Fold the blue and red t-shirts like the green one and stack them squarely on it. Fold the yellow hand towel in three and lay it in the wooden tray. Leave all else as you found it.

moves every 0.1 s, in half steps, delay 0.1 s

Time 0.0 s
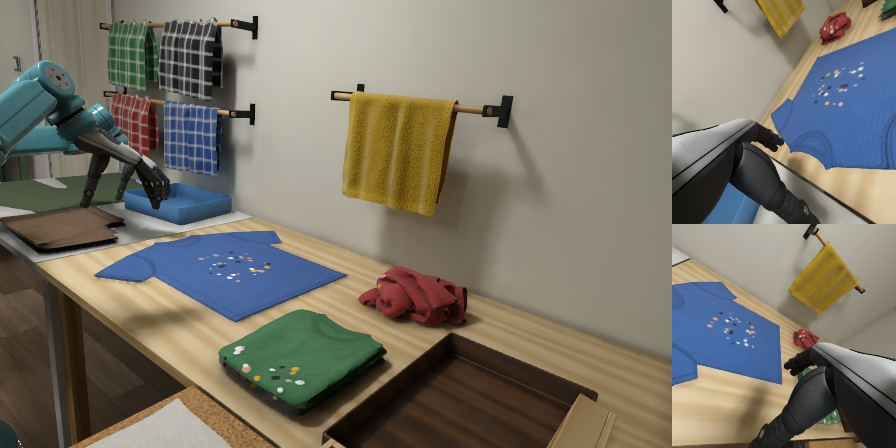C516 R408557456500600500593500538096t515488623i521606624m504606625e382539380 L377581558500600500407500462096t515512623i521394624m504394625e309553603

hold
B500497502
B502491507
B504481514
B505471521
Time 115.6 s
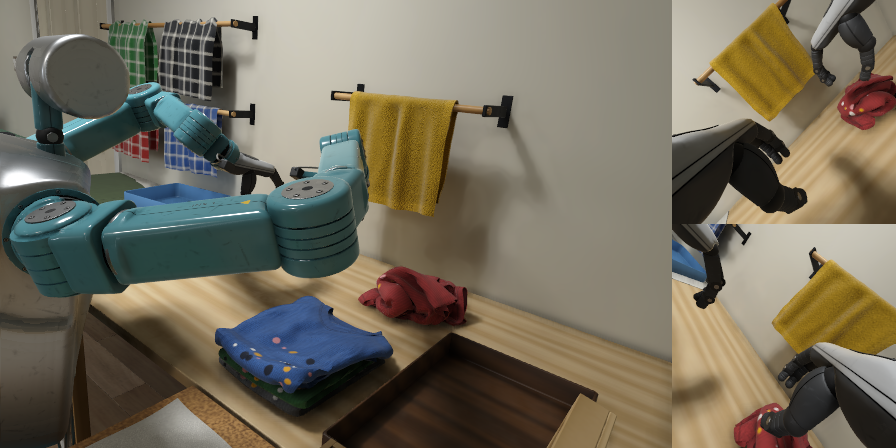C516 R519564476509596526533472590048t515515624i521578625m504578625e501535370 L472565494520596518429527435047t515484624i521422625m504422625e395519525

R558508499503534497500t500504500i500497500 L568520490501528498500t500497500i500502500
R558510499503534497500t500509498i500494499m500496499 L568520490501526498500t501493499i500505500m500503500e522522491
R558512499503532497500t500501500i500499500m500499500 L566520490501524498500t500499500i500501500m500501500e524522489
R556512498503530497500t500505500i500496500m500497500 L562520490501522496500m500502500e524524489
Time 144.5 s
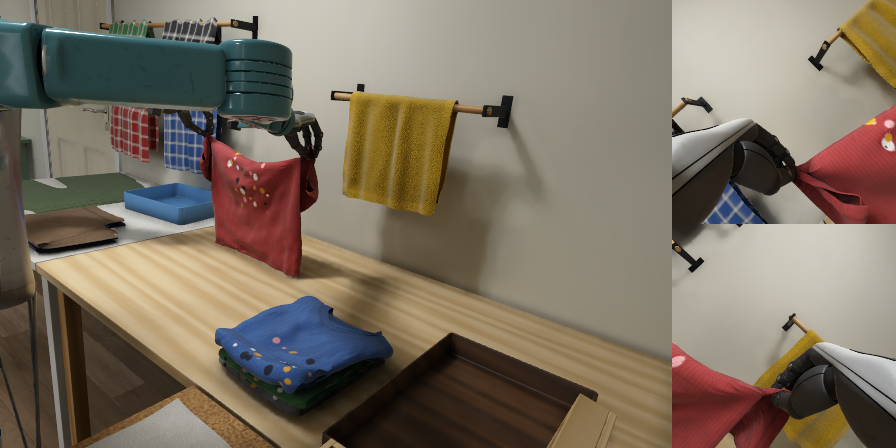C516 R491536509531583547545444569000t516543623i523553625m504552624e478499398 L416536569541583539440556444000t515456622i522442625m504444624e308504534

R482518476495500504500 L480518477497500503500
R482520476495500504500 L480522477495500506500
R480524477495500504500 L480524477495500506500
R480528475495500504500 L480530475495500506500e487502498
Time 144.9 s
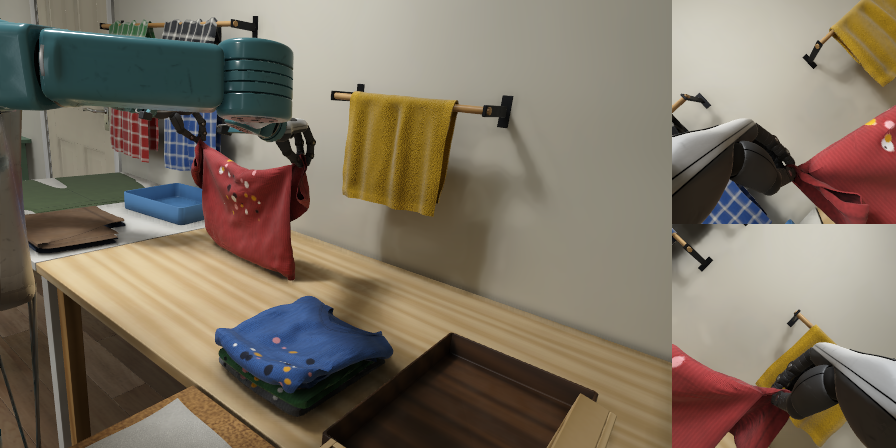C516 R487540504529585545546447571000t516543623i523553625m504552624e479499395 L412540564539585536438553442000t515456622i522442625m504444624e305506533

R477532473493500504500 L479534473495500506500e487504498
R477536472493500504500 L479534471495500506500e485508498
R476540470493498504500 L476538470494500506500e487512498
R476540468493500504500 L474540468494500506500e484512496
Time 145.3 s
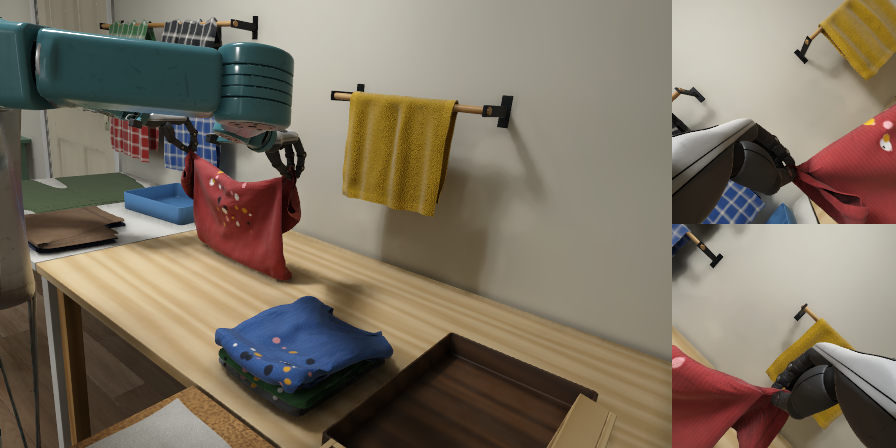C516 R482547498526587541548451573000t516543623i523553625m504552624e479501392 L408547558536587534436549440000t515456622i522442625m504444624e302507533

R473540466493500504500 L473542466495500506500e484512496
R473542466493500504500 L473544466495500506500
R473546466493500504500 L473544466494500506500
R474544468493500504500 L473542466494500506500
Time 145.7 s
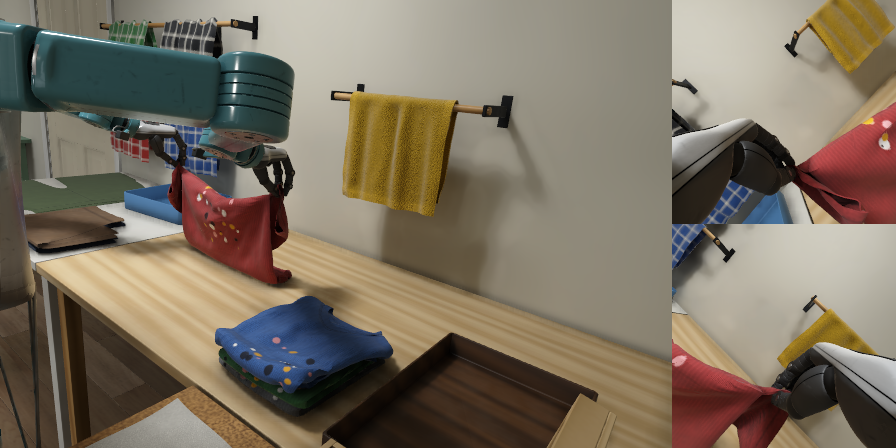C516 R477556491524590537549456576000t516543623i523553625m504552624e480505389 L402556551532590530434544439000t515456622i522442625m504444624e299510532

R473542466494500506500 L473544466494500506500
R474542468494500506500e500510492 L474544468494500506500
R474542468491500505500 L476542468494500508500
R474544468491500505500 L476542468494500508500
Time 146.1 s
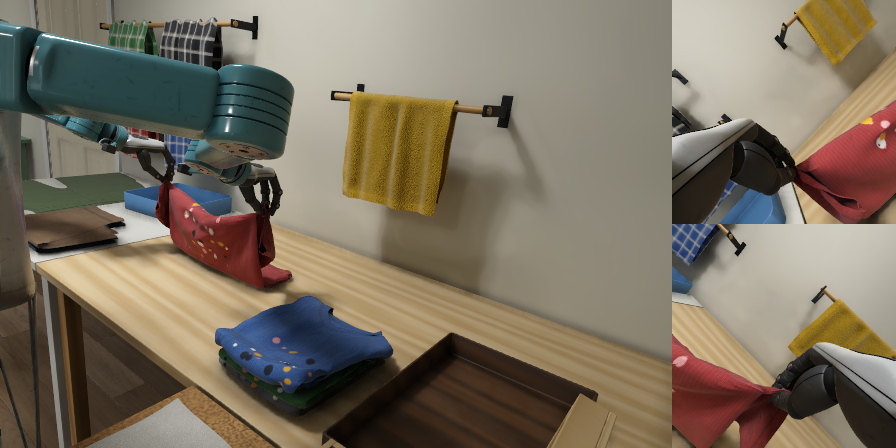C516 R471565484520592532550462577000t516543623i523553625m504552624e480508386 L396565544528592526433538437000t515456622i522442625m504444624e296513531

R474544468491500505500 L474544468494500506500
R474544468491500505500 L473546466492500507500e493510496
R473546466491500505500 L473546466492500509500
R473546466492500507500 L476544468494500508500
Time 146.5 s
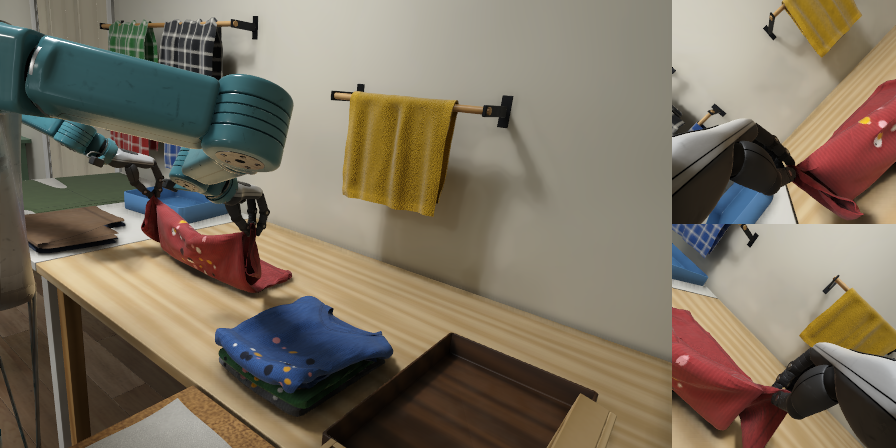C516 R465575477517595526552469580000t516543623i523553625m504552624e479512385 L390575537523595521431531435000t515456622i522442625m504444624e294517530

R474546468492500507500 L476546468494500508500
R476544468491500505500 L474544468492500507500
R476542470491500505500e498512499 L474542470492500507500
R477540472491500505500e498512501 L476542470494500506500
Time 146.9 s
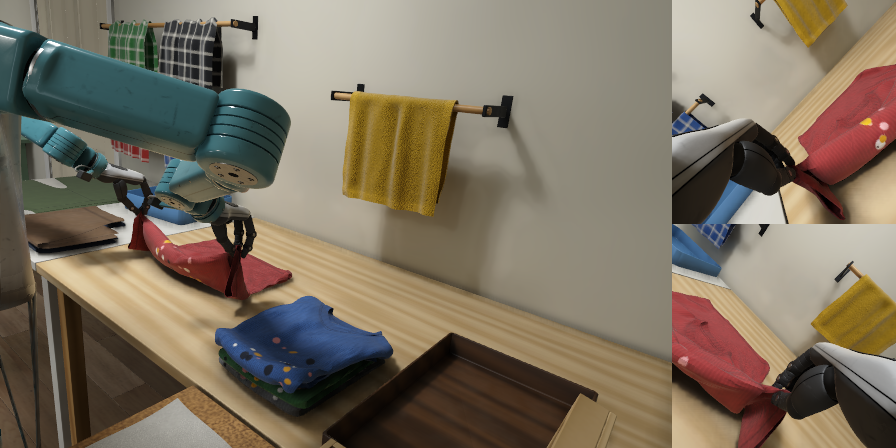C516 R459584470513597520553476581000t516543623i523553625m504552624e478516383 L384585530518597517429524434000t515456622i522442625m504444624e293520529

R477540472494500506500e498514499 L479538471494500508500
R477536473494500506500 L479536473494500506500
R480532475493500504500 L480532477495500506500
R480530477495498504500 L480532477495500506500
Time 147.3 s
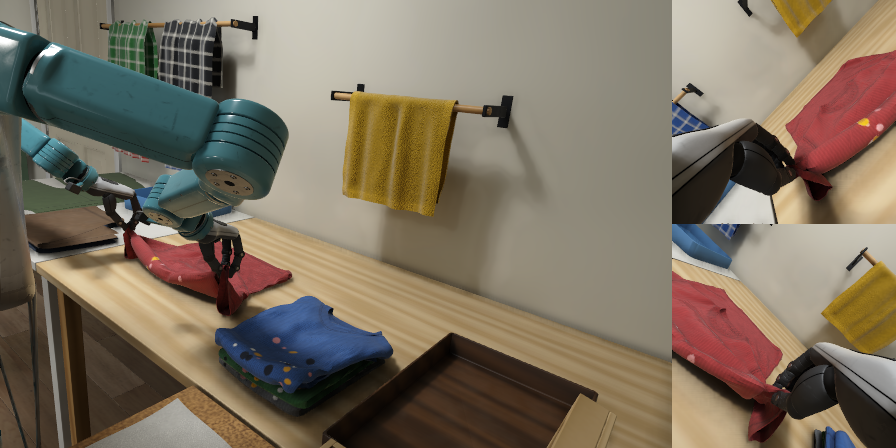C516 R454593463509598515554482582000t516543623i523553625m504552624e478519383 L380593523513598512428518433000t515456622i522442625m504444624e292524528

R483530478495500504500 L483528478495500506500e501508498
R483528480495500504500 L483528478495500506500e501506498
R483526480495500504500 L483526480495500504500e501508496
R483526480494500502500 L483526480495500504500
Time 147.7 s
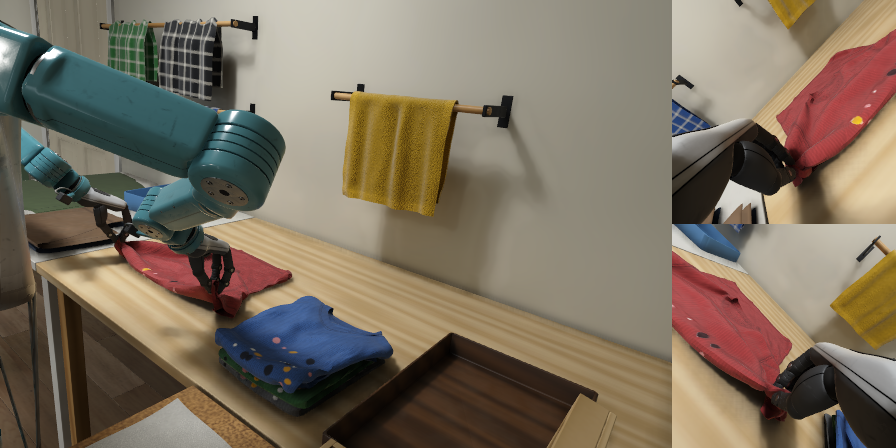C516 R450600458506599511554488583000t516543623i523553625m504552624e477522383 L375600518509599508428512432000t515456622i522442625m504444624e292526527

R486524481494500502500 L486524481497500503500
R487522483495500504500 L486522481497500505500
R487520483 L487520483497500505500
R487518485497500503500 L489518485497500503500
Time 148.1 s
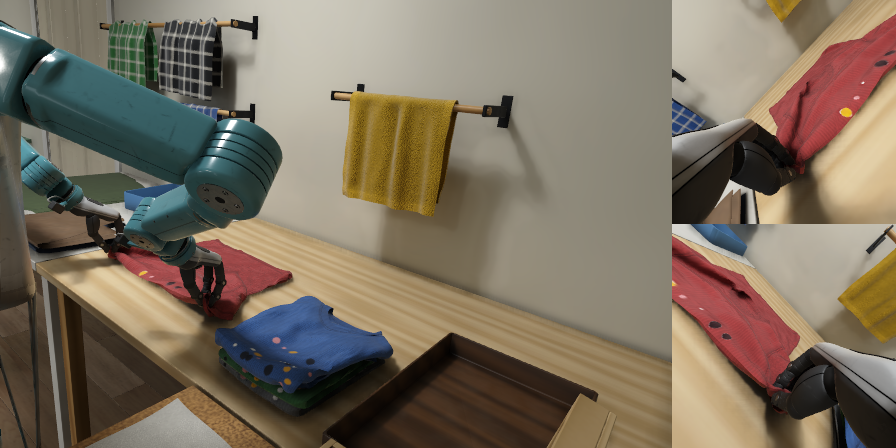C516 R447604454505600507554491584000t516543623i523553625m504552624e476524383 L372605514506600506427509432000t515456622i522442625m504444624e292528526

R493510490 L493510492
hold
hold
L500500500
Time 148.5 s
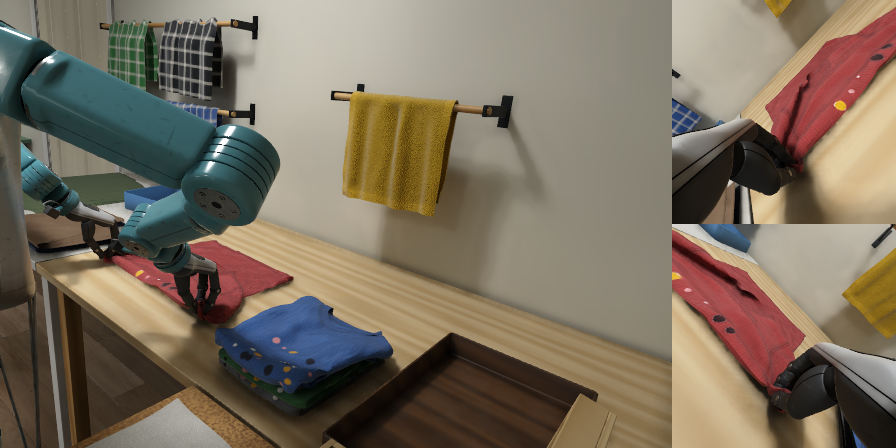C516 R445607452503600506554493584000t516543623i523553625m504552624e476526382 L370607512505600505427507432000t515456622i522442625m504444624e291530525

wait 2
L499500498
R498500499t501512496i497491496m500498499 L497500497t502491496i499509497m500502499
R497500497t500500499i498500499m500504501 L497500497t501502500i499502499m500498501
Rt500494501i499504500m500505501 Lt500510502i499498501m500495502
R499500498t500487502i500510500m500511501 L499498498t500515502i500493501m500491502
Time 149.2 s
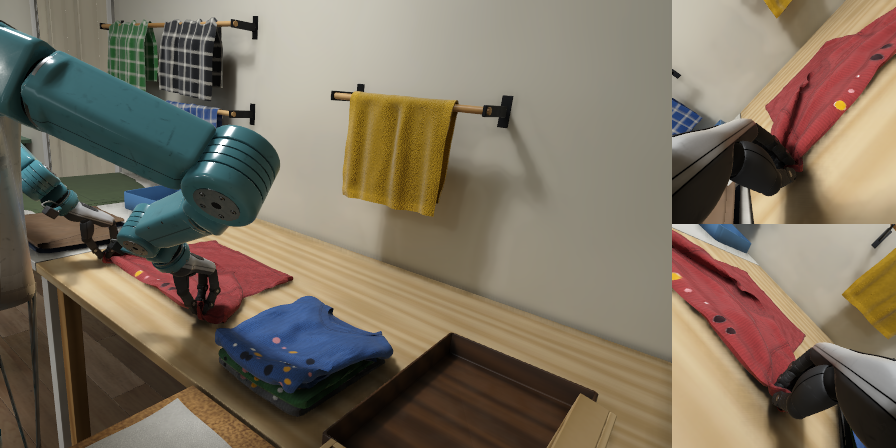C516 R445607452503600506554493584000t515542623i521555625m504554624e475526382 L370607512505600505427507432000t515457622i521443624m504443624e291530525

R499498498t501485502i500511500m500511501 L499498498t500514502i500491501
Rt500490501i500508500m500507500 Lt500507501i500495500m500496500
Rt500497500i500503500
hold
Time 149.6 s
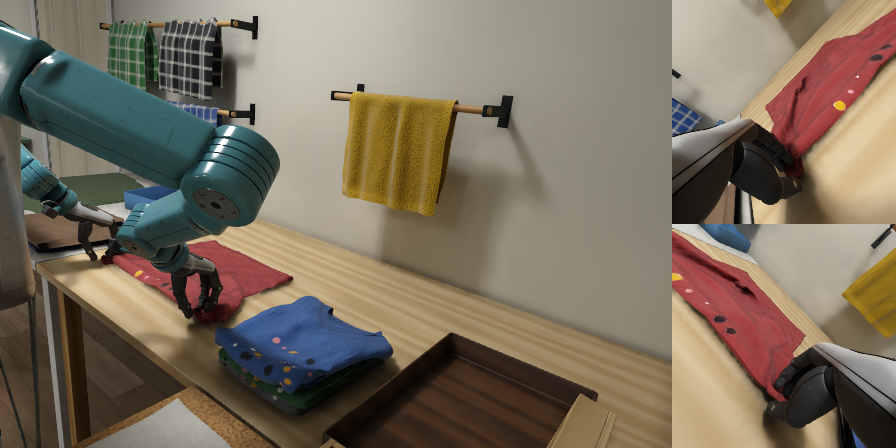C516 R445606451503600506554493584022t515528625i521565625m504564625e475526382 L370607511505600505427507432021t515471625i521435625m504436625e291530525

Rt500498500i500502500m500503500 Lt500502500i500498500m500498500
Lm500497500
L500498500
Lm500499500
R498498501t500497500i500502500m500502500 Lt500502500i500498500m500498500
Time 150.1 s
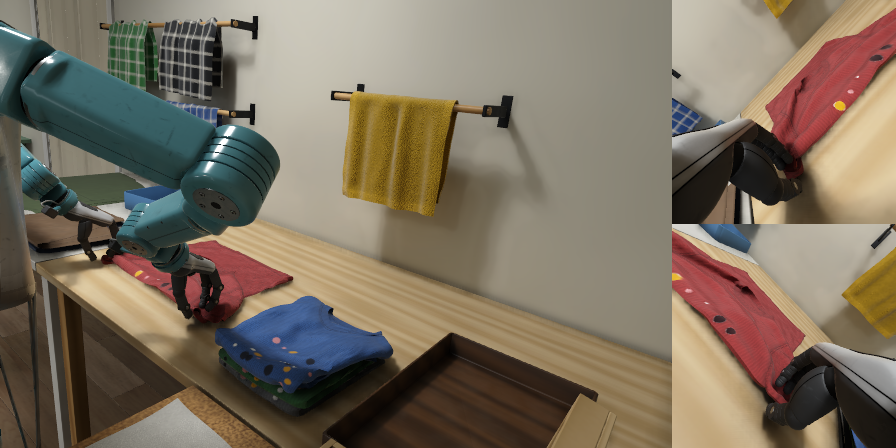C516 R445606451503600506554493584025t515527624i521567625m504567625e476526382 L370607511505600505427507432024t515473625i521434625m504433625e291530525

Lt500503500i500497500m500498500
R500496500i500502500m500502500 L500498500t500502500i500498500
R502490499t500497500i500503500m500503500 L500490500t500504500i500496500m500496500
R502482499498500501500 L500482500498500501500t500502500i500498500m500498500
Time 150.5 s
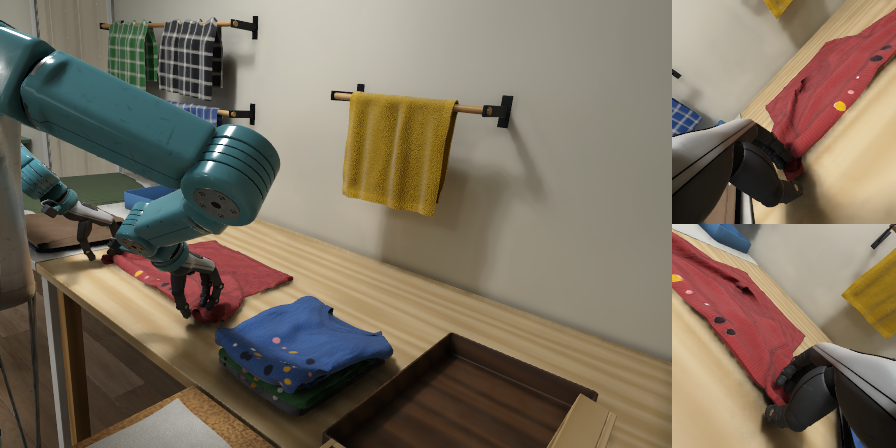C516 R444606451503600506554493584030t515525624i521569625m504569625e476526382 L370606511505600505427507432029t515475625i521431625m504431625e291530525

R501472502t500496500i500504500m500504500e507480502 L501470502499500502500t500505500i500496500m500496500
R501462504498500501500m500502500e509474501 L503462503499500502500t500502500i500498500m500498500
R503454503496500501500t500496500i500504500m500504500e508470500 L503454503497500503500t500504500i500496500m500496500
R503454503497500503500 L503454503497500503500t500503500
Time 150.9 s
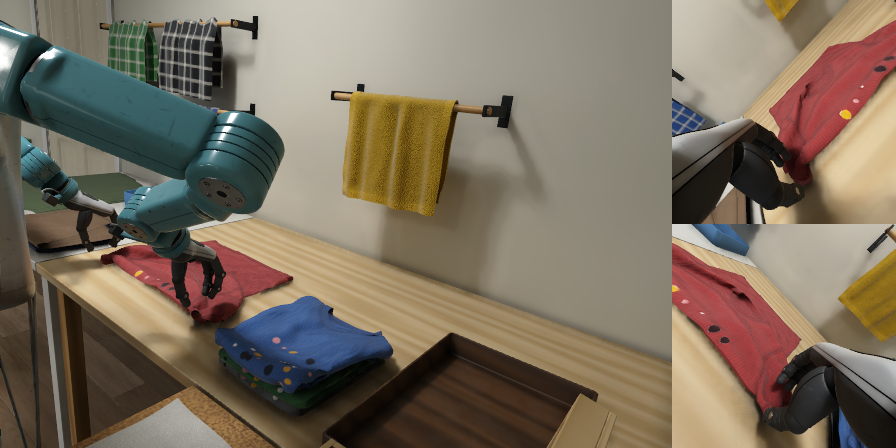C516 R445599452503600505554495584037t515521624i521573625m504573625e477522381 L370599512504600504427505431036t515479625i521427625m504427625e290527526

R501470502 L502470501
R501488502498500501500 L500490500
hold
hold
